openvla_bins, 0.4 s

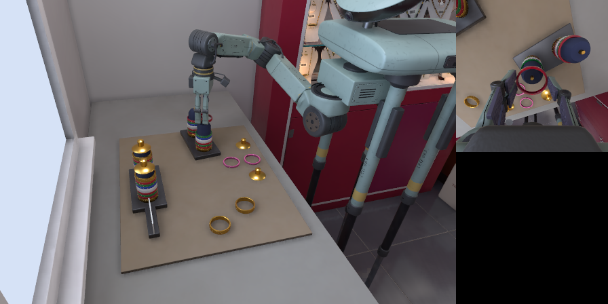R -84 -130 1119, -4 83 56, 13 -55 82, 58. Base. Camera 691, 4 -82 -56

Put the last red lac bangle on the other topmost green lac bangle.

127 150 143 128 128 128 102 128 128 128
